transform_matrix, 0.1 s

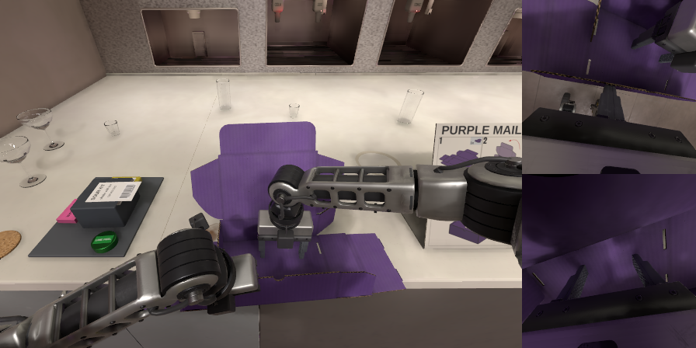R 456 -57 15, 0 0 -100, -4 -100 0, 80. L 342 39 73, 32 -18 -93, 7 -97 21, 0. Base. Head -1 38. Camera 123 -2 511, 79 -1 -62, -2 -100 0
right matrix: 0.999 -0.041 0.002 0.456 -0.041 -0.999 0.001 -0.057 0.002 -0.001 -1.000 0.015; gripper: 0.080
left matrix: 0.945 0.066 0.320 0.342 0.129 -0.975 -0.181 0.039 0.300 0.212 -0.930 0.073; gripper: 0.000
base: 0.000 0.000 0.000
head: -0.016 0.667

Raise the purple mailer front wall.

right matrix: 0.999 -0.035 -0.003 0.455 -0.035 -0.999 0.007 -0.057 -0.003 -0.007 -1.000 -0.001
left matrix: 0.944 0.068 0.323 0.368 0.132 -0.975 -0.180 0.039 0.303 0.213 -0.929 0.058
